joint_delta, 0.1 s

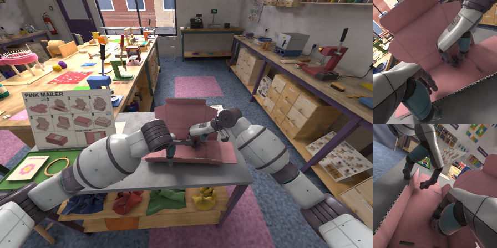R joints 56 31 -36 102 68 -73 -31, 673 -50 22, 2 10 -100, 31 95 10, 0, tips 20 56 151, 30 64 155, 7 61 153. L joints 63 37 -55 126 30 -100 67, 579 73 49, -14 -1 -99, -99 -5 14, 44, tips 22 -26 153, 30 -90 155, 6 -90 154. Torso joints 483. Base. Head 0 42. Camera 193 -1 604, 75 0 -67, 0 -100 0

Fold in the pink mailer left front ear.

R493496491486488509489501t505526488i499478490m500492496 L509531508546496542453501t500500500i500500499m500500500 T499 B500500500
